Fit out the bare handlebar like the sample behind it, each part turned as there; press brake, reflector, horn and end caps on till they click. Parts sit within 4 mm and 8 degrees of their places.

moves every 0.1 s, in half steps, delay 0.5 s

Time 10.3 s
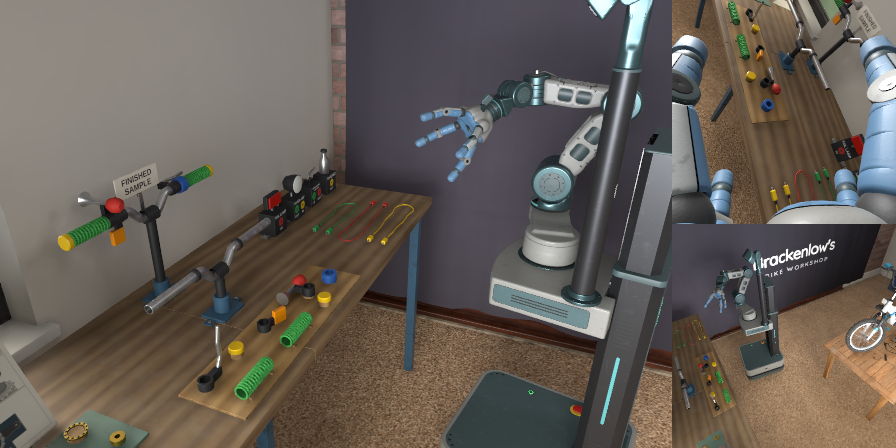C525 R566606589419543460461511591160t500407658i593500658m500593658r407500658e683580598

hold
B501500502
B502500506
B503500512
B505500519
B508500526
B509500531
R498500499 B511500536
B512500541
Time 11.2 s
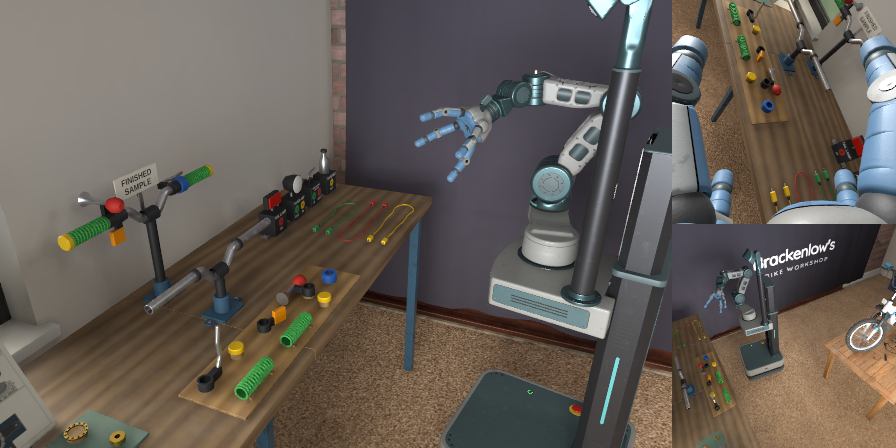C525 R565606587420543458459511590160t500407658i593500658m500593658r407500658e682580599

B514501547
B516501552
B517501555
B518501559
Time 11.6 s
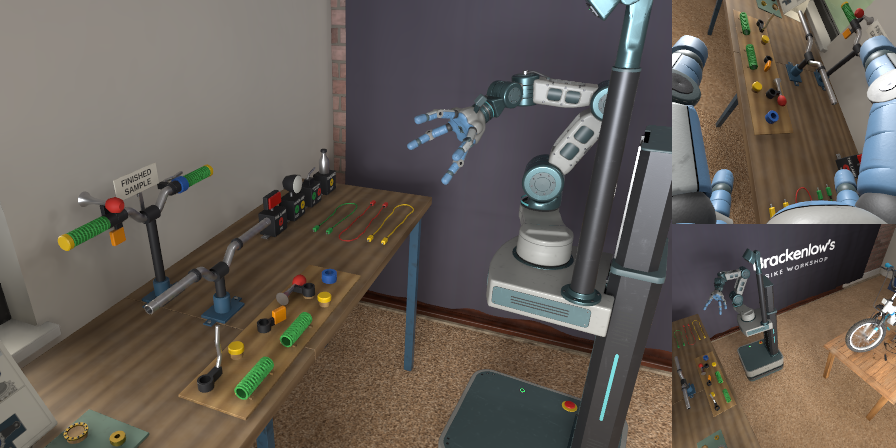C525 R560605581424543451451511586160t500407658i593500658m500593658r407500658e675580604

B519501564
B520501568
B522502571
B523502574
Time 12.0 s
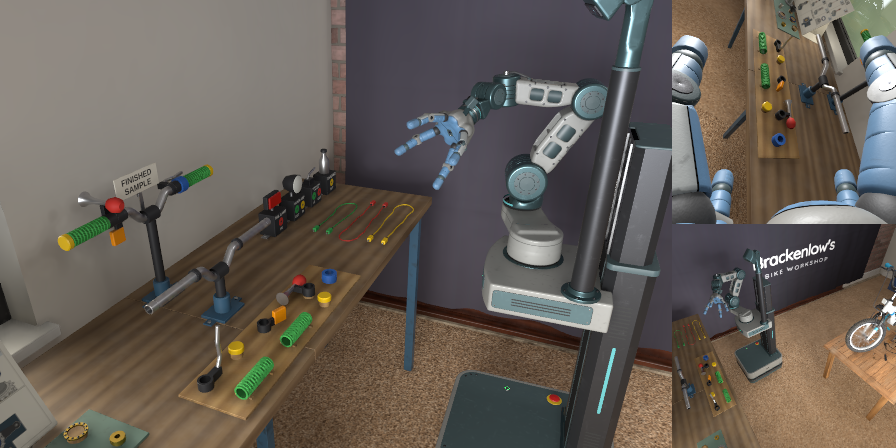C525 R551606568434543438436511576160t500407658i593500658m500593658r407500658e663580610

B523502576
R501500498 B523502577
B524502579
B525502580
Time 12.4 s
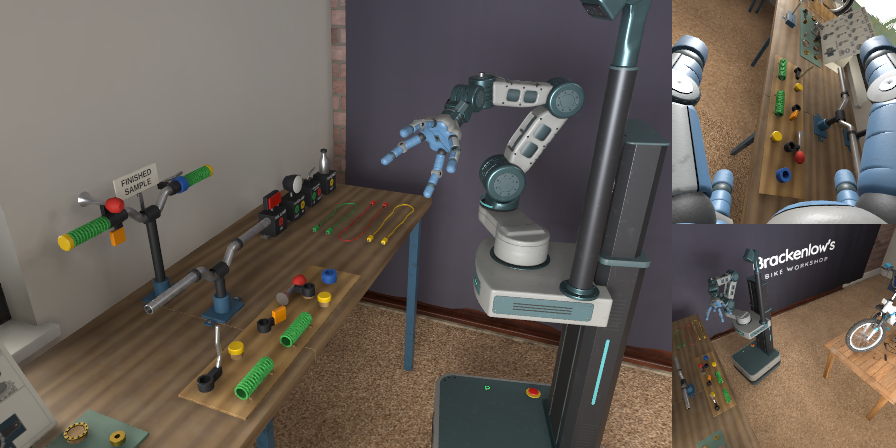C525 R546605553447543427423511563160t500407658i593500658m500593658r407500658e645580616

B525502582
B525502582
B525502582
B525502581
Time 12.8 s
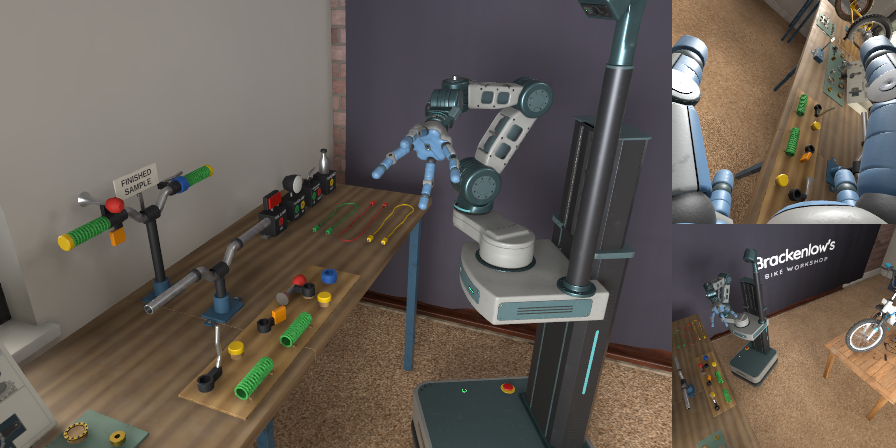C525 R543606532466543416410511542160t500407658i593500658m500593658r407500658e624580617

B524502580
B524502579
B523502577
B523502575
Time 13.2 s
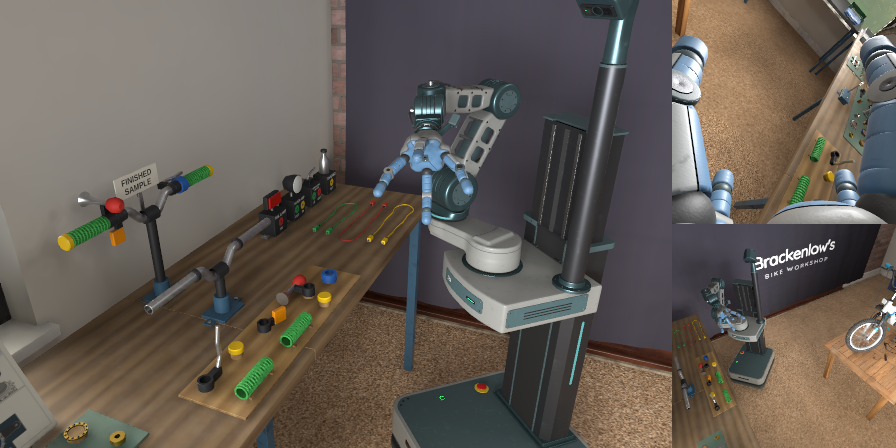C525 R545606510489543411402511518160t500407658i593500658m500593658r407500658e601580613

B522502572
B521502569
B520502565
B519502561
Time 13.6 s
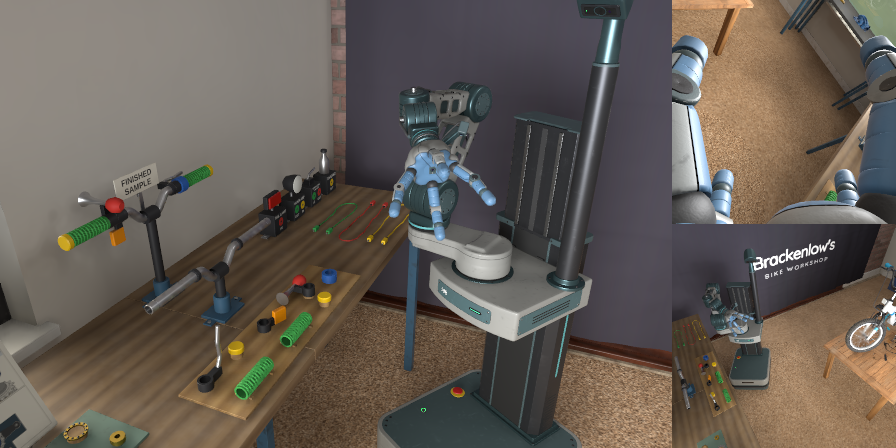C525 R553606487514543411401511490160t500407658i593500658m500593658r407500658e581580604

B517502557
B516502553
B515502548
B513502543
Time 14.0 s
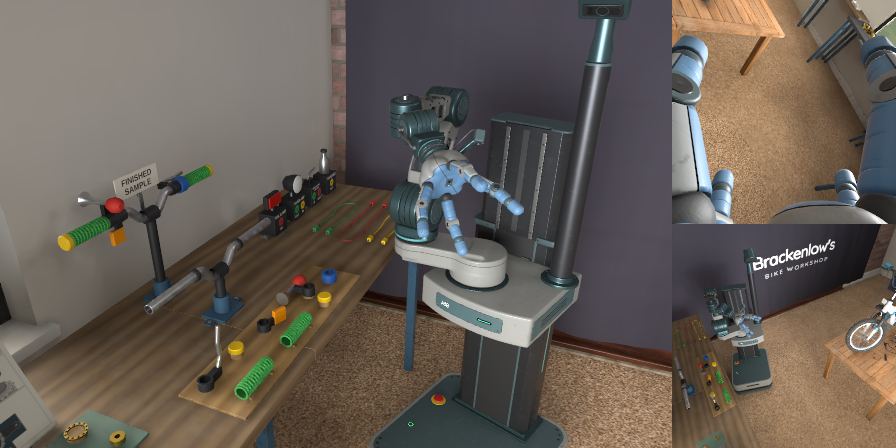C525 R564606472533543416406511469160t500407658i593500658m500593658r407500658e566580591

B511502537
B510501533
B508501527
R498500499 B506501522
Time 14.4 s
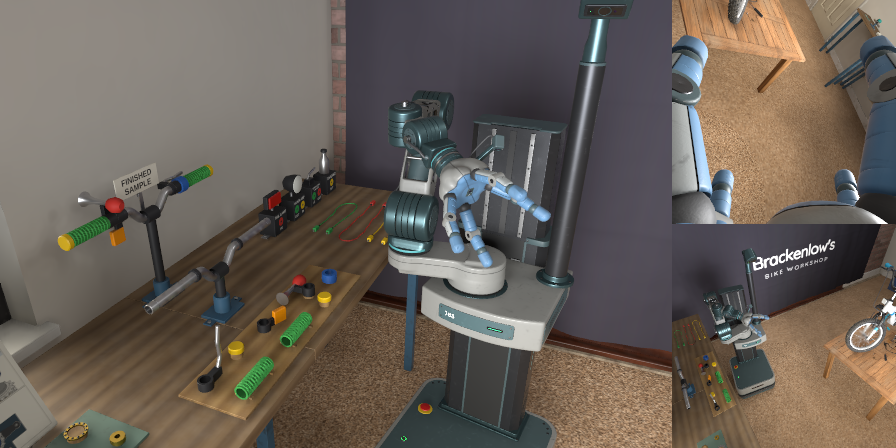C525 R573606463545543422411511456160t500407658i593500658m500593658r407500658e556580580

R499500502 B505501517
B503501512
hold
B506501502
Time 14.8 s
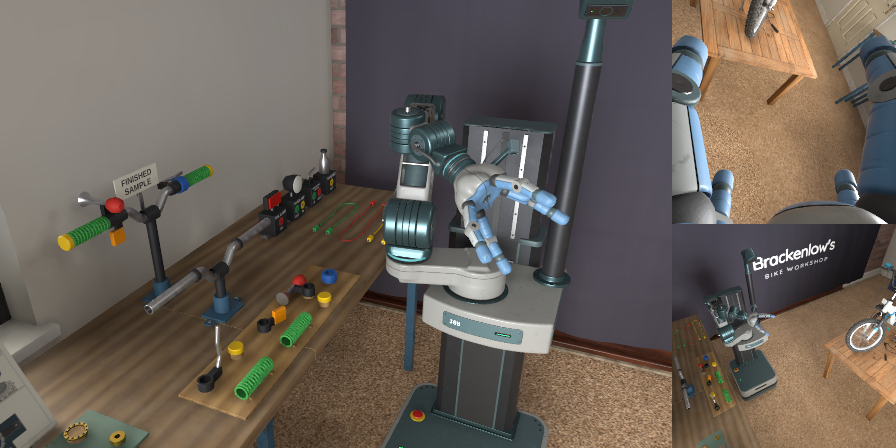C525 R580606457552543427416511447160t500407658i593500658m500593658r407500658e552580572

B518501502
B531501499
B542501493
R498500499 B551500491
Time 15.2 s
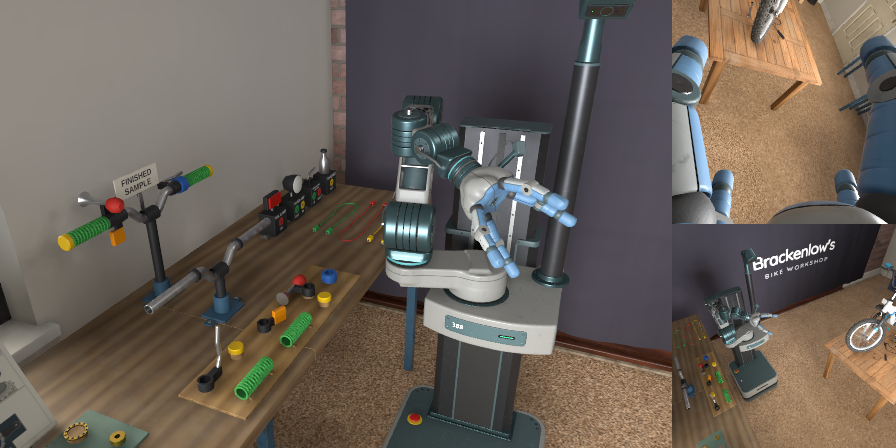C525 R583606456555543428418511444160t500407658i593500658m500593658r407500658e550580569

B557500491
B560499492
B559499493
B555499494
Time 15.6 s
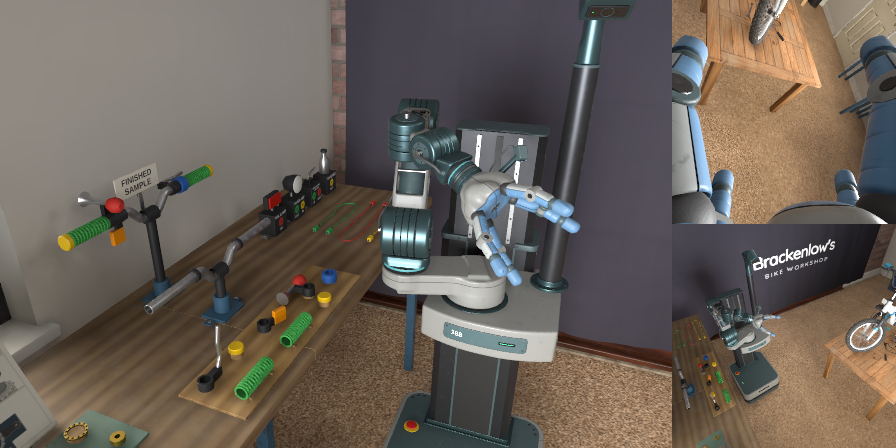C525 R580606444556543430419511442160t500407658i593500658m500593658r407500658e545580557

B548499495
B539498495
B527498496
B513498498
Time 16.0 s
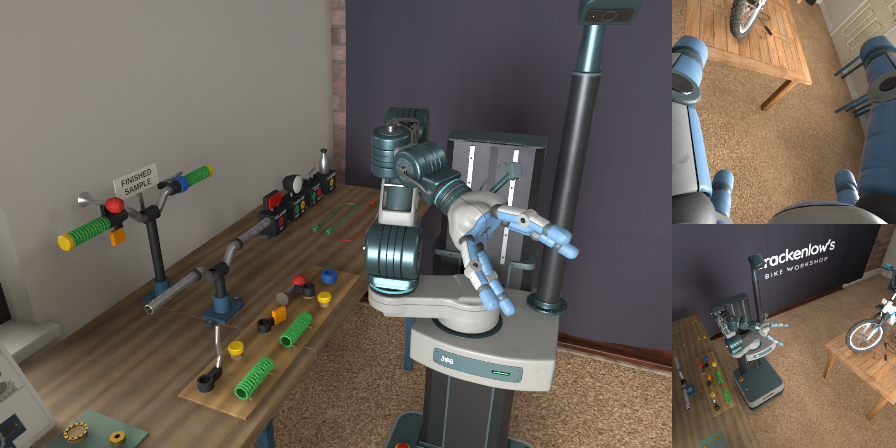C525 R569606420556543429419511442160t500407658i593500658m500593658r407500658e535580533

hold
hold
hold
hold
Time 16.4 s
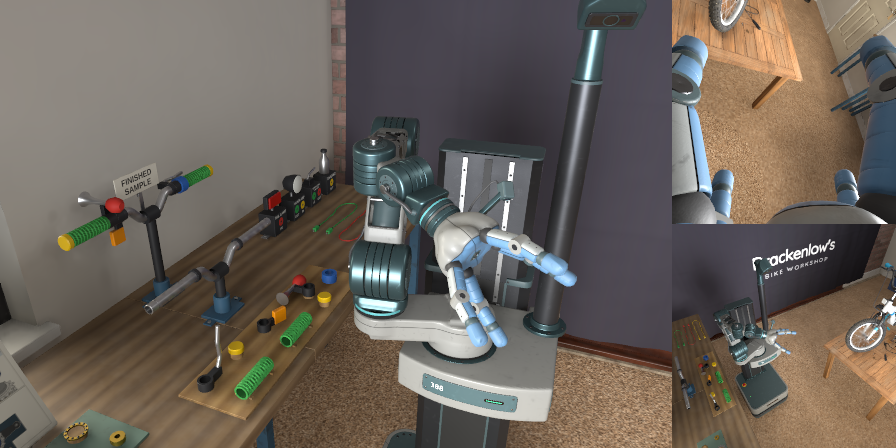C525 R561606403556543429419511443160t500407658i593500658m500593658r407500658e528580517

hold
hold
hold
R497502501503500499500t500501500i499500500m500499500r501500500 B500500500
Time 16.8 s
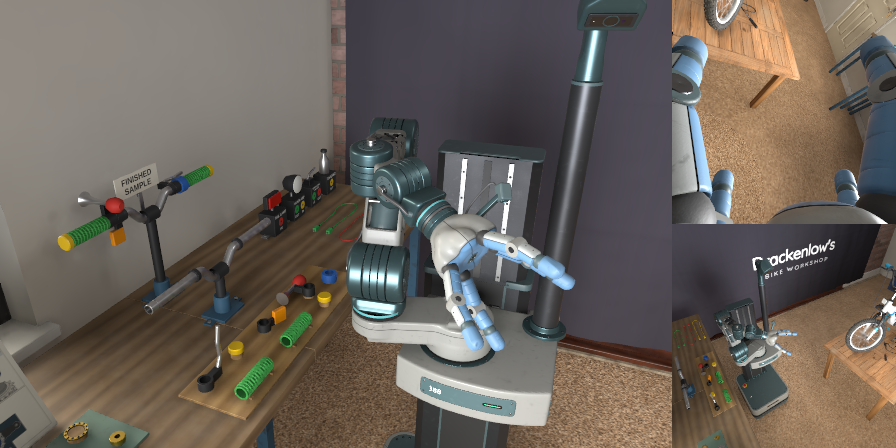C525 R561606403555543429418511443160t500407658i593500658m500593658r407500658e528580516

R478514505512502500500t500512500i488500500m500488500r512500500
R454530508525506502500
R432544513539510502500t500511499i489500499m500489499r511500499
R419554514548514503500t500511499i490500499m500490499r510500499
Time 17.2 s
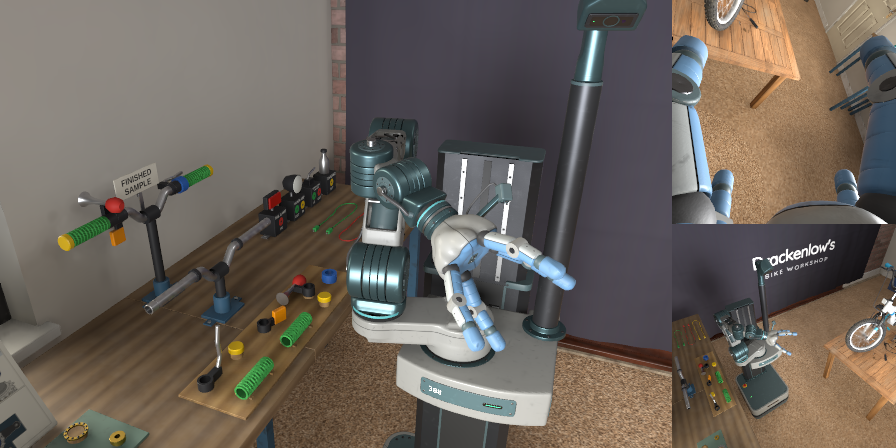C525 R561606403556543429418511443160t500407658i593500658m500593658r407500658e528580516

R412558517549516506500t500512500i489500500m500489500r511500500
R412560517551518507500t500513500i488500500m500488500r512500500
R410560517549520508500t500513500i488500500m500488500r512500500
R410558517548522510500t500512500i488500500m500488500r512500500
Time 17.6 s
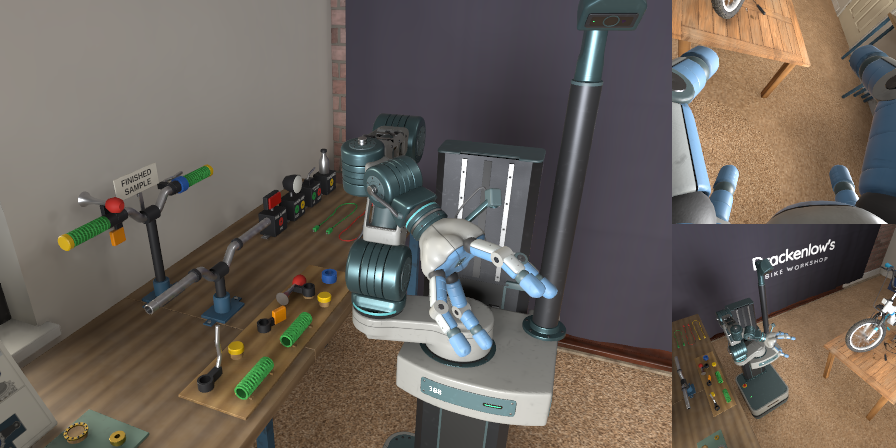C525 R552612405552555435416520449143t500419658i581500658m500581658r419500658e531576511

R410556520549524513500t500512500i488500500m500488500r512500500
R411554523548526515500t500512500i488500500m500488500r512500500
R409550526546526518500t500512500i488500500m500488500r512500500
R408544531545528520500t500512500i488500500m500488500r512500500
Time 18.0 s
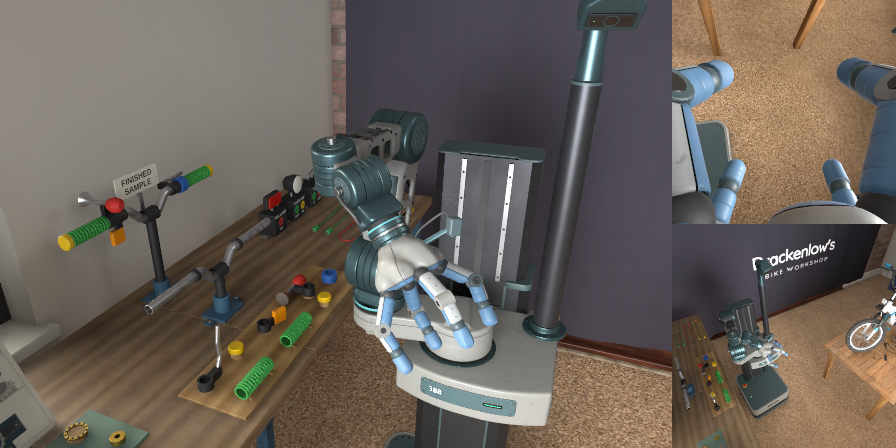C525 R530627410541580456409532474110t500437657i566500658m500566658r434500658e527572499

R408540535538532515500t500512500i488500500m500488500r512500500
R407536540528536511500t500505500i488500500m500488500r512500500
R406532546521538509500t500505500i495500500m500495500r505500500
R406528548517538507500i494500500m500494500r506500500e483502503
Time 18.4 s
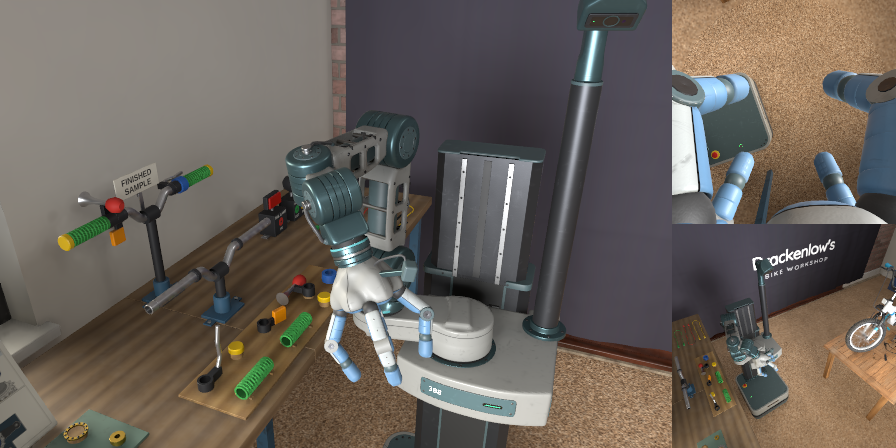C525 R510638416526595480404526501081t500452657i552500658m500552658r448500658e521571490

R405524550514538504500t500503499i496500499m500496499r504500499
R404520555513538506500t500506498i491500497m500491497r509500497
R406516556512540508500t500502500i497500499m500497499r503500499
R408514557512540508500t500503500i494500499m500494499r506500499
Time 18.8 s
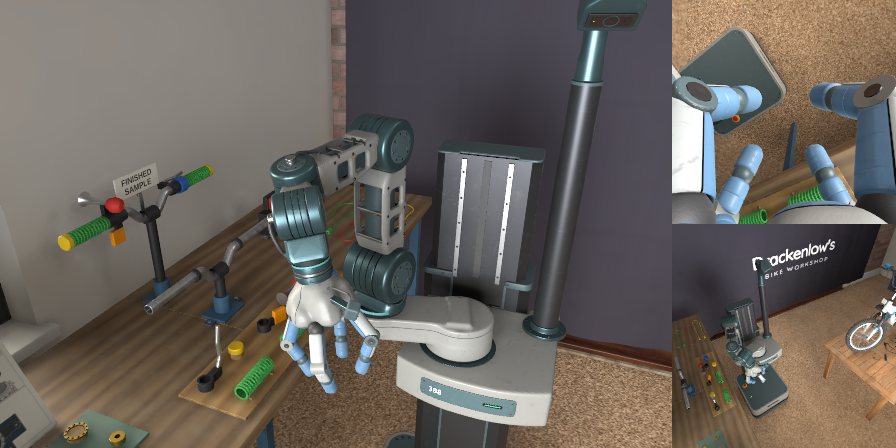C525 R493645424517598493406518528062t500460657i541500658m500541658r459500658e518571486

R407512558512538508500t500497501i503500501m500503501r497500501
R407512558512538508500
R407512558512538508500i504500501m500504501r496500501
R407512558512538510500
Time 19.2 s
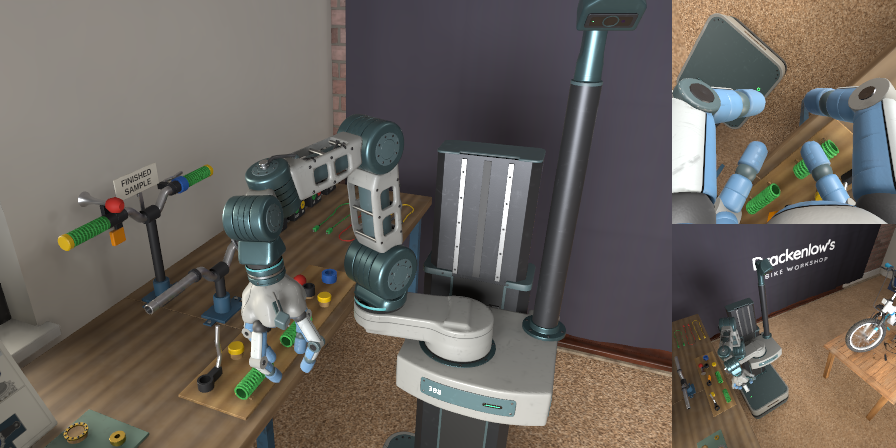C525 R470651437513599499419511558050t500466657i535500656m500535656r465500656e513572486

R408512557512538510500e453518491
R411512556511538509500
R422510549509532508500
R441508535506524509500
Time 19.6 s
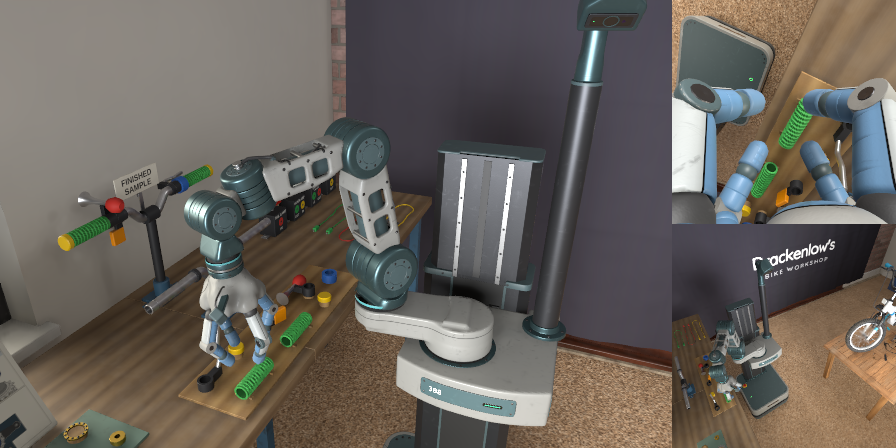C525 R450653450510599504438503579055t500463657i537500657m500537657r463500657e506574484

R467504517505514508500
R488500507
R498500499502500501500
hold
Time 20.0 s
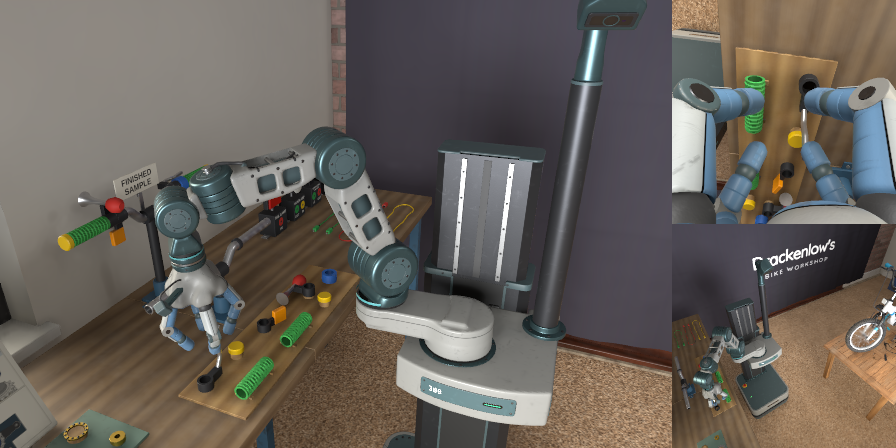C525 R433655461507599508458496591055t500463657i537500657m500538657r463500657e495578482

hold
R505542503502498501500
R509582508
R508592510
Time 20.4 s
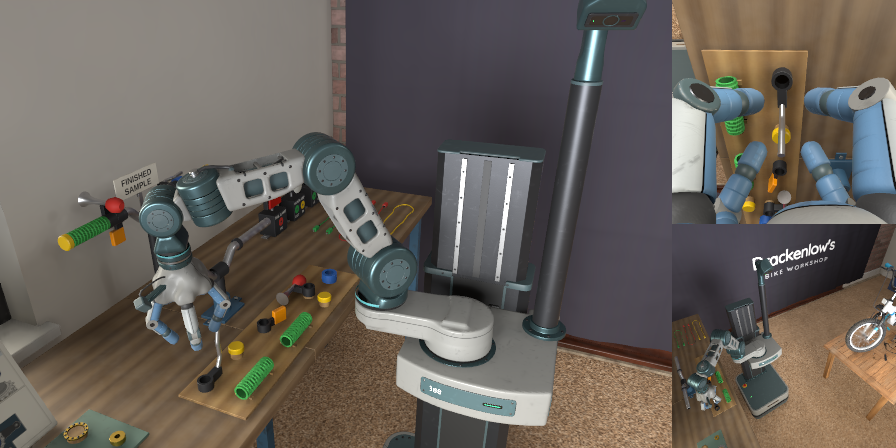C525 R429656463505599509464493593055t500463657i537500657m500538657r463500657e493579481

R504578505499500502500
R504546501
R502516501
hold
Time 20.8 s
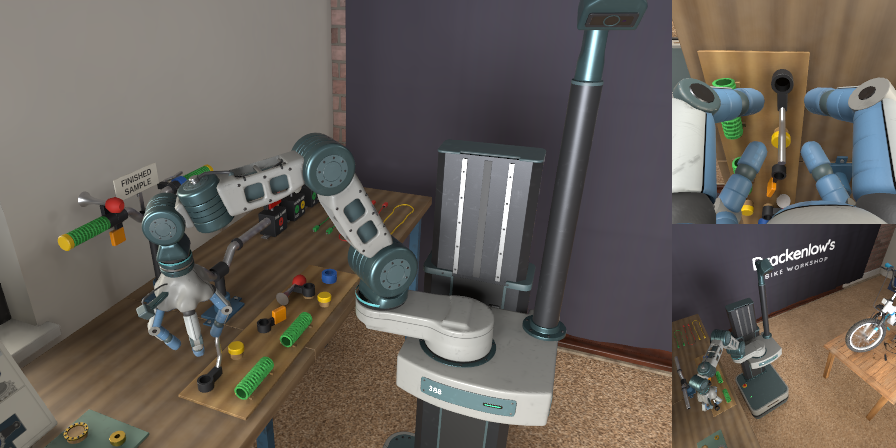C525 R430667464504599511463492593055t500463657i538500657m500538657r463500657e492580481

hold
R501520498t500504500i496500500m500496500r504500500
R501542498
R498542499t500504500
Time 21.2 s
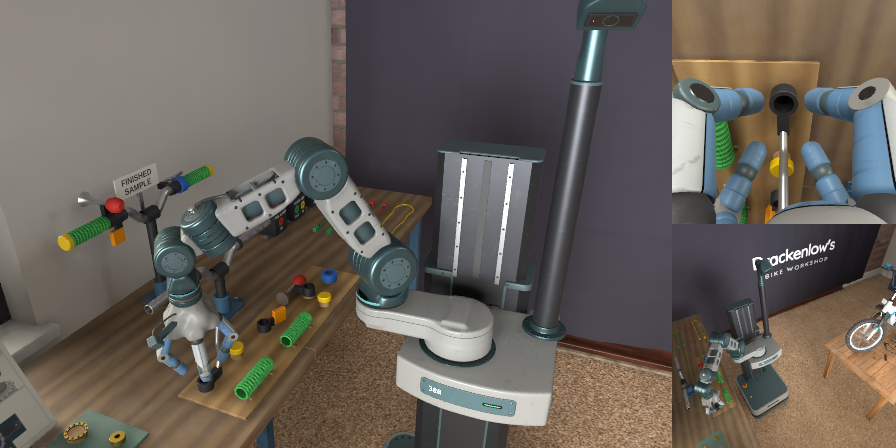C525 R431676465504599510463492593055t500463657i538500657m500538657r463500657e490581481

R500530500t500499500i500500501m500500501r500500501e489514502
R502524501t500503499i495500499m500495499r505500499
R500522500t500502500i497500500m500497500r503500500
R498514499t500503500i496500499m500496499r504500499
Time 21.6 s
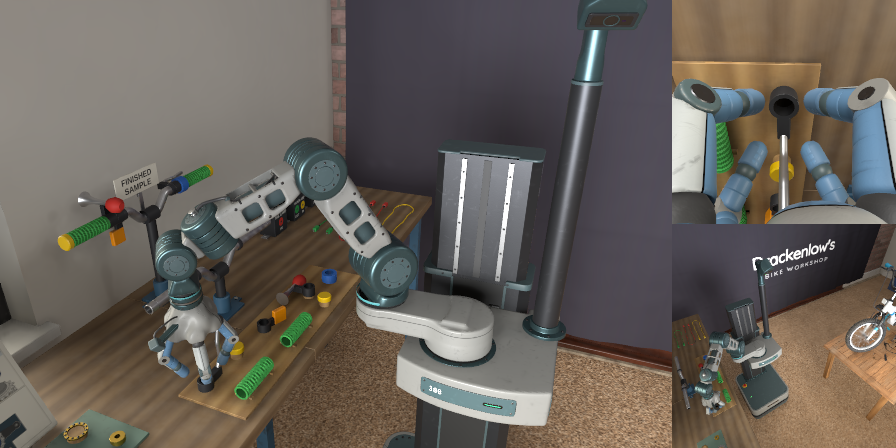C525 R431680465504599510463492593050t500466657i535500657m500535657r465500657e488582481

Rt500498501i501500501m500501501r499500501
Rt500502499i496500499m500496499r504500499
Rt500504501i496500501m500496501r504500501
Rt500504500
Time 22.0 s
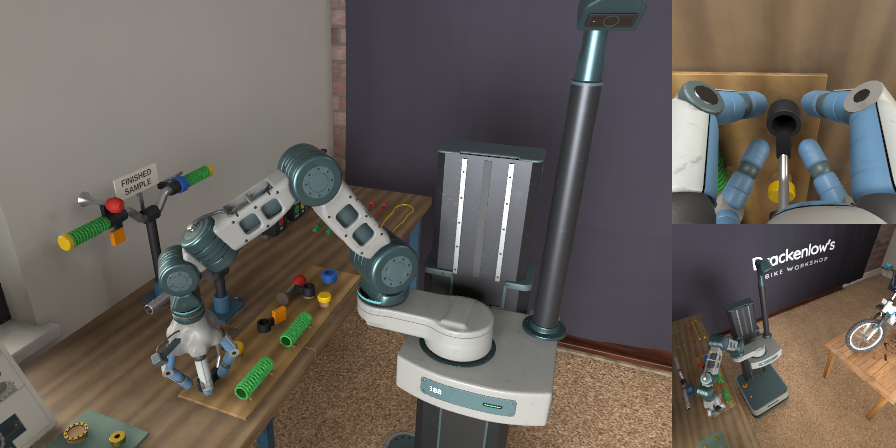C525 R431686465504599510463492593044t500468657i532500657m500532657r468500657e486585481

Rt500504501i497500501m500497501r503500501
Rt500505500i495500500m500495500r505500500
Rt500505500i494500500m500494500r506500500
Rt500506500i494500500m500494500r506500500
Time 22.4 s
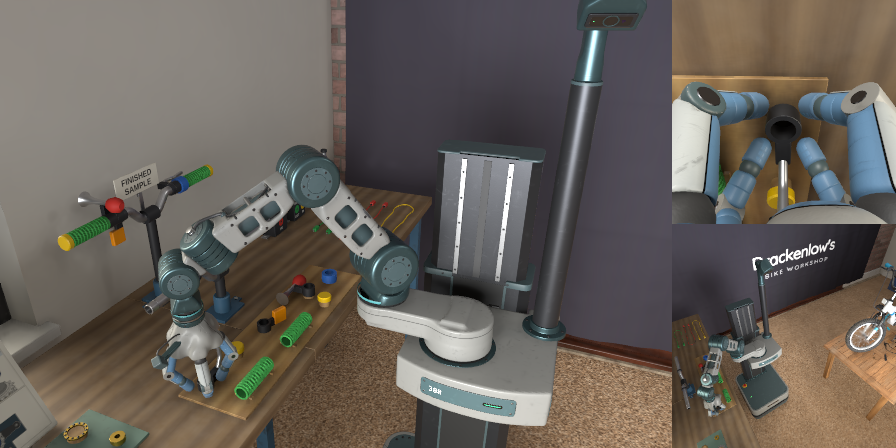C525 R431687465504599510463492593039t500470657i529500657m500529657r471500657e486585481

Rt500502499i498500499m500498499r502500499
Rt500504497i493500496m500493496r507500496
Rt500507496i488500494m500488494r512500494
Rt500508496i487500494m500487494r513500494
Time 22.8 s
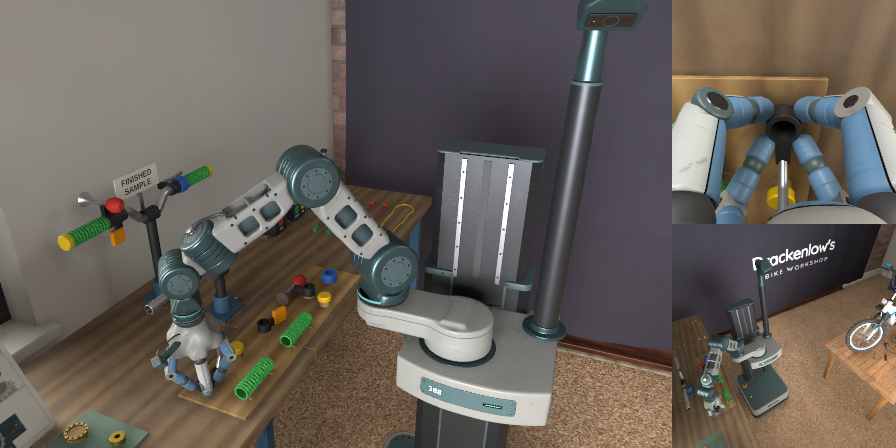C525 R431687465504599510463492593029t500476658i524500658m500524658r476500658e486585481

hold
hold
R500488500
R501474498
R499460497
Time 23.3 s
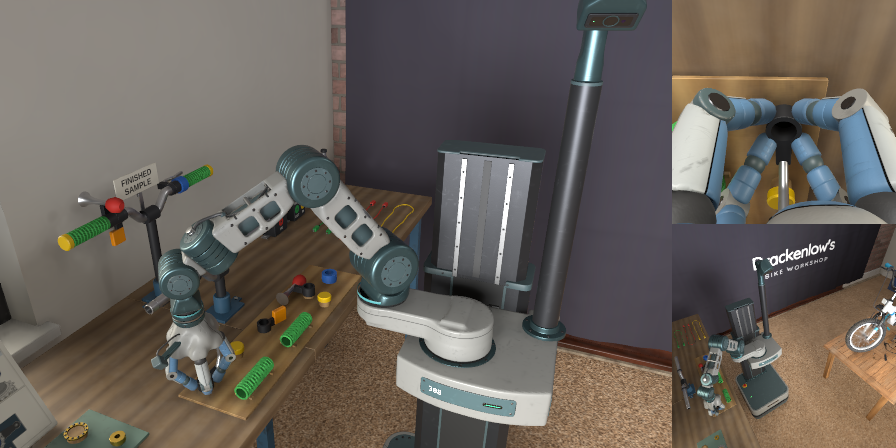C525 R431687465504599510463492593027t500477657i523500657m500523657r477500657e486585481

R498454492
R490456467
R480460439
R474466419
R473470413
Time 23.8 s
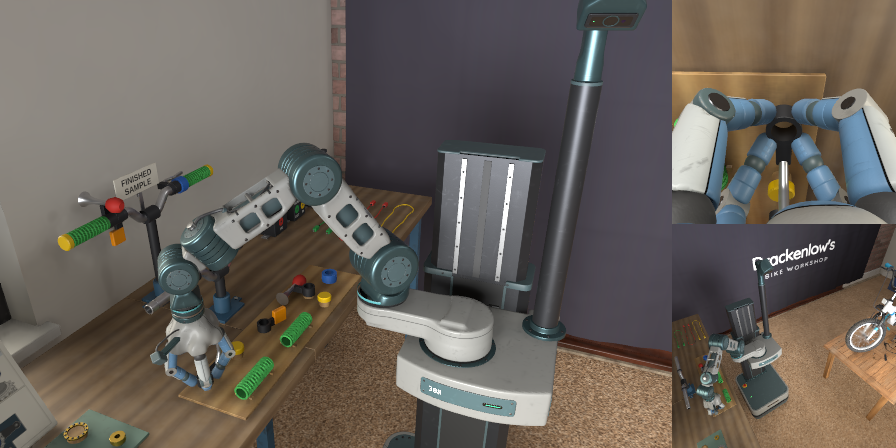C525 R431682464504599510463492593027t500477657i523500657m500523657r477500657e488583481

R472472412
R473474413
R477478425
R482484443
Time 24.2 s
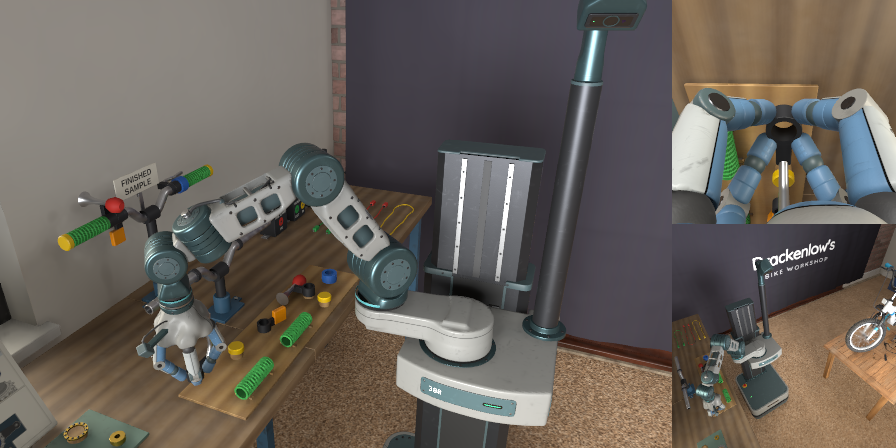C525 R427673453504599510463492593027t500477657i523500657m500523657r477500657e486584474

R489490469
hold
hold
hold
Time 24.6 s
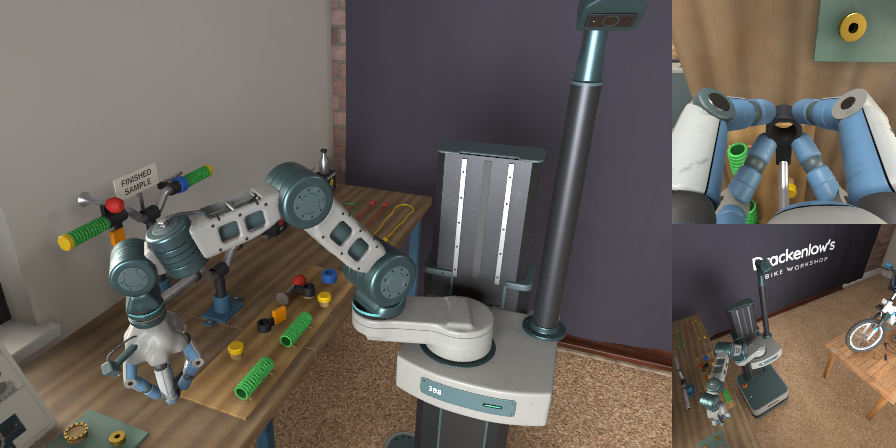C525 R421667434504599510463492593027t500477657i523500657m500523657r477500657e481589461

hold
B496500500
B490500500
B483500499
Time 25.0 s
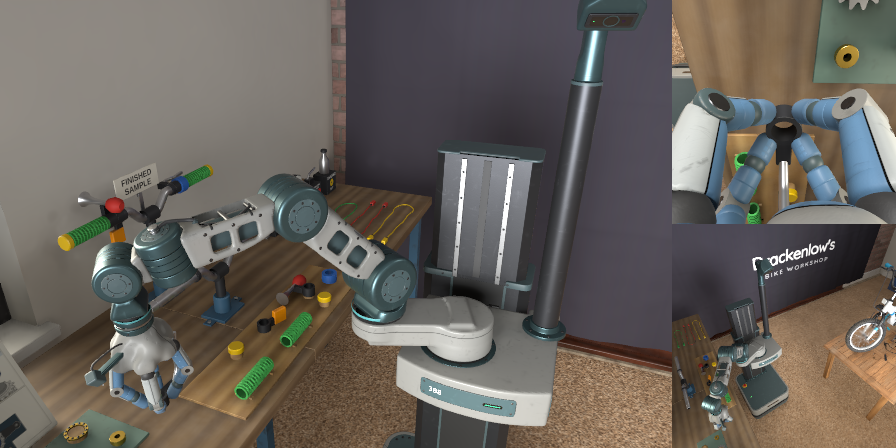C525 R420666431504599510463492593027t500477657i523500657m500523657r477500657e480590457

B477500498
B470500498
R502500501 B463500498
B458500498
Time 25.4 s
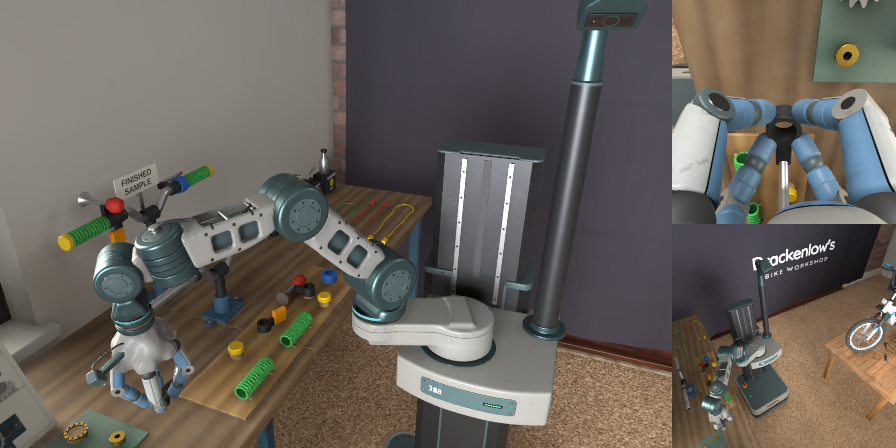C525 R421666433504599510463492593027t500477657i523500657m500523657r477500657e481590459

B453500497
B447500497
B443500497
Rt500506498 B439500497
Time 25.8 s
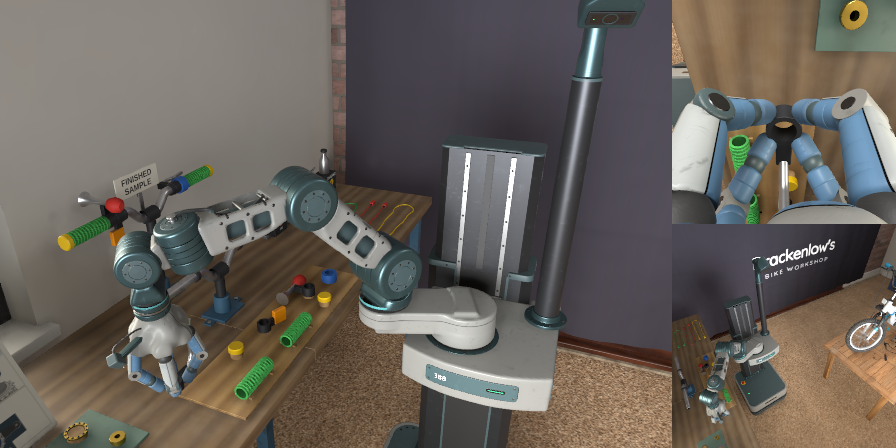C525 R426667445504599510464492593027t500477657i523500657m500523657r477500657e486590471

B436500497
B434500497
B432500497
B430500497
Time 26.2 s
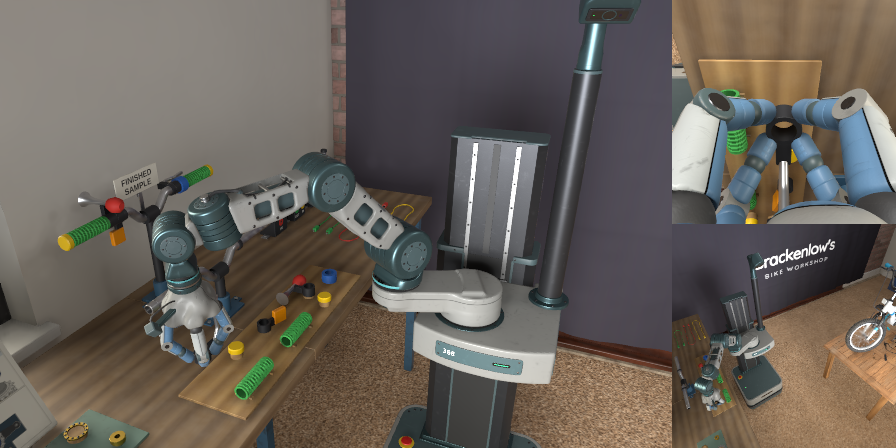C525 R435666468504599510464492593027t500477657i523500657m500523657r477500657e495590493

B430500497
B431500497
B431500497
B432501497
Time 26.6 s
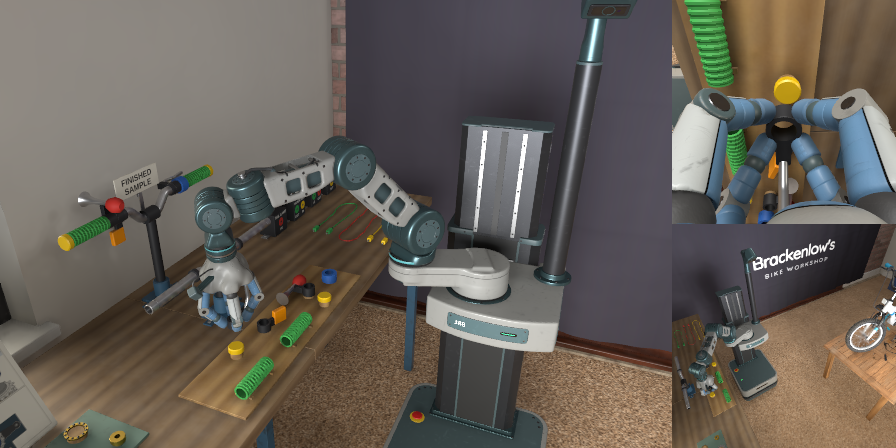C525 R446667496504599510465492593027t500477657i523500657m500523657r477500657e507590521

B435501497
B438500499
B442500500
B446500499
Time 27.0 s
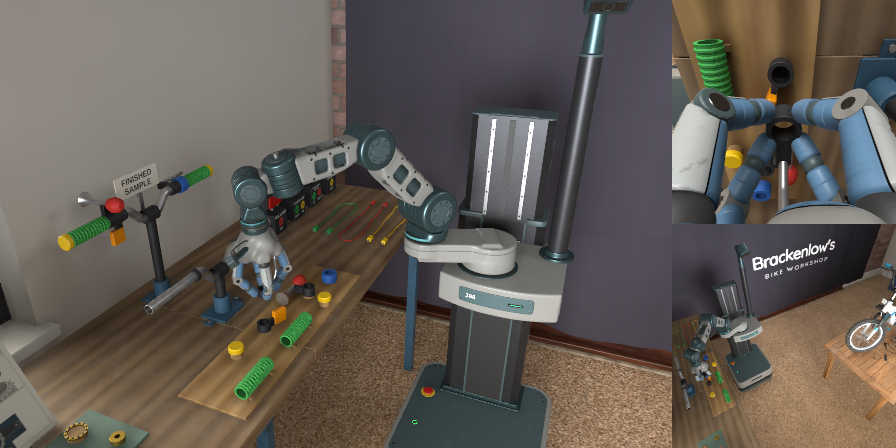C525 R459667526504599510466492594027t500477657i523500657m500523657r477500657e520590550

B451500498
B455500498
B461500498
B467500498
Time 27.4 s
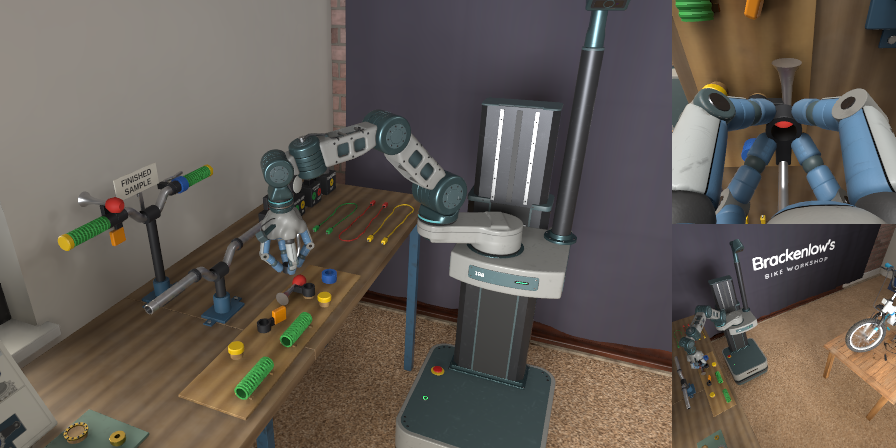C525 R472666555504599510467492594027t500477657i523500657m500523657r477500657e532590577

B474500499
B480500499
B487500500
B494500500
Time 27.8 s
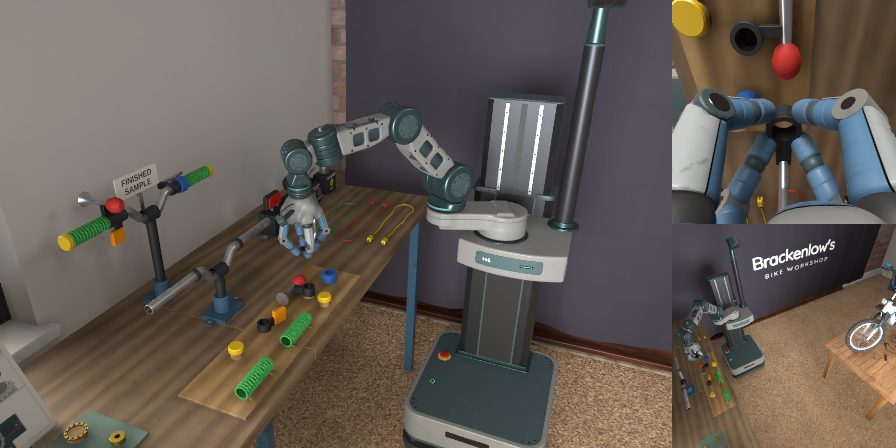C525 R480666574504599510467492594027t500477657i523500657m500523657r477500657e540590596

hold
hold
hold
R496496507492490505500
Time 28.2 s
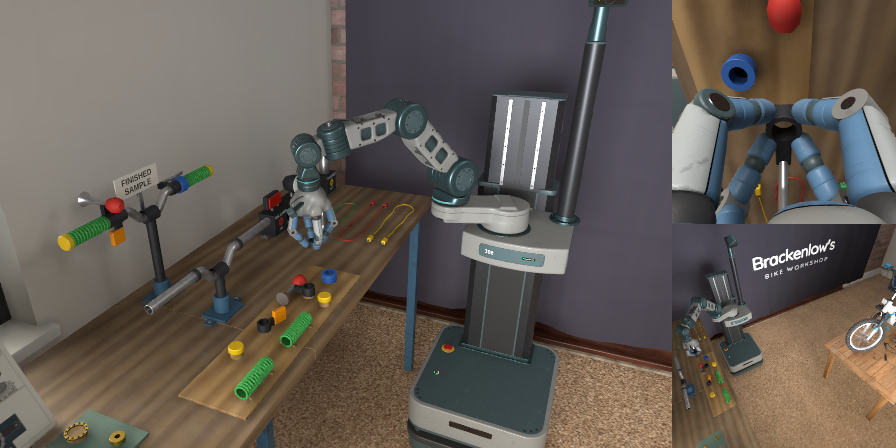C525 R483666581504599510467492594027t500477657i523500657m500523657r477500657e544590604

R491494513482480510500
R487488523473474516500
R485488523468468520500
R485488523466464523500
